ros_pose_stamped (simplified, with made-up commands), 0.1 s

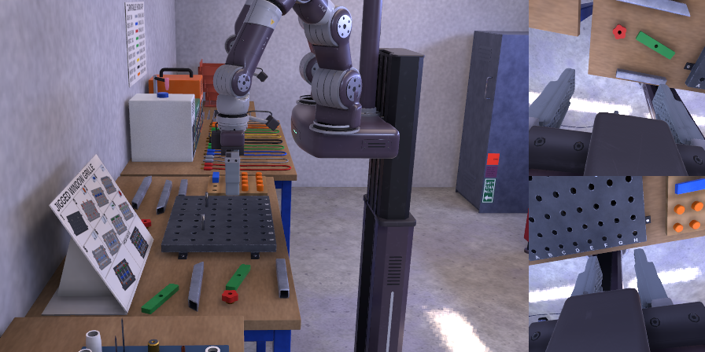R 321 -170 327, 0 0 -100, 0 -100 0, 40. L 322 434 300, 0 0 -100, 0 -100 0, 94. Base. Camera 309 1671 692, -4 -96 -29, -100 4 2
right_pose: {position: {x: 0.3213, y: -0.1698, z: 0.3270}, orientation: {x: -1.000, y: -0.001, z: 0.002, w: 0.002}}
right_gripper: {position: 0.0403}
left_pose: {position: {x: 0.3225, y: 0.4340, z: 0.3004}, orientation: {x: 1.000, y: 0.000, z: -0.001, w: 0.002}}
left_gripper: {position: 0.0940}
base: {forward: 0.0000, left: 0.0000, turn_left: 0.000}

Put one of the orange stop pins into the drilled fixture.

right_pose: {position: {x: 0.3080, y: -0.2243, z: 0.3158}, orientation: {x: -1.000, y: 0.000, z: 0.001, w: 0.000}}
right_gripper: {position: 0.0342}
left_pose: {position: {x: 0.3223, y: 0.4333, z: 0.3008}, orientation: {x: 1.000, y: 0.000, z: 0.000, w: 0.000}}
base: {forward: 0.0001, left: 0.0000, turn_left: 0.000}
